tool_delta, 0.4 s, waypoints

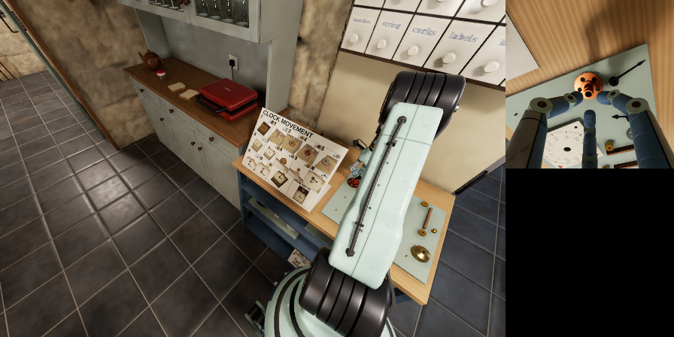R 479 652 539, -1 100 0, 100 1 -8, 23, tips 0 -19 147, 17 10 147, -17 10 146. Base. Camera 1529, 0 75 66, 100 0 0

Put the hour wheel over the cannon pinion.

R499497541500499500507t500496500i503501500m497501500 B500500500
